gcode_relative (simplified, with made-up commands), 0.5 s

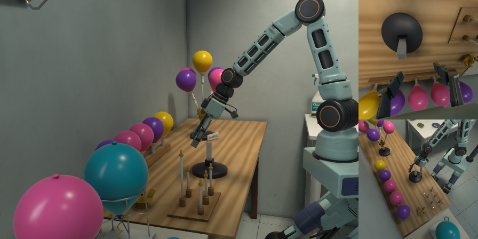R 496 -207 149, 51 -5 -86, 11 99 0, 96. Base. Camera 591 1079 517, -2 -98 -22, -100 3 -3

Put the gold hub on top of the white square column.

G91 G1 X93.5 Y55.8 Z-10.5 A-0.3 B0.0 C19.0 S96.3
